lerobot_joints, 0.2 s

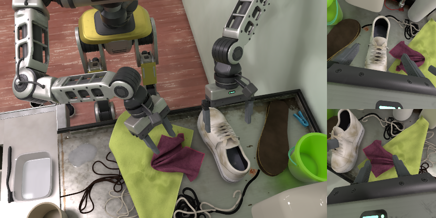R joints 73 8 -62 88 -129 82 31, 537 76 1015, 47 36 -80, 61 -79 0, 56. L joints -36 137 28 113 -97 41 68, 524 265 1031, 58 3 -81, 5 -100 0, 110. Torso joints 401. Camera 795 -4 1741, -44 12 -89, 20 98 4
{"right_j1.pos": 72.9, "right_j2.pos": 8.1, "right_j3.pos": -62.5, "right_j4.pos": 87.8, "right_j5.pos": -129.0, "right_j6.pos": 82.1, "right_j7.pos": 31.5, "right_grip.pos": 51, "left_j1.pos": -35.9, "left_j2.pos": 137.4, "left_j3.pos": 27.9, "left_j4.pos": 112.8, "left_j5.pos": -97.4, "left_j6.pos": 40.9, "left_j7.pos": 68.4, "left_grip.pos": 100, "t1.pos": 401.1}

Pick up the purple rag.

{"right_j1.pos": 73.1, "right_j2.pos": 6.1, "right_j3.pos": -63.2, "right_j4.pos": 84.8, "right_j5.pos": -129.7, "right_j6.pos": 81.2, "right_j7.pos": 31.2, "right_grip.pos": 51, "left_j1.pos": -40.1, "left_j2.pos": 138.6, "left_j3.pos": 30.8, "left_j4.pos": 110.1, "left_j5.pos": -99.1, "left_j6.pos": 43.8, "left_j7.pos": 73.5, "left_grip.pos": 100, "t1.pos": 400.5}
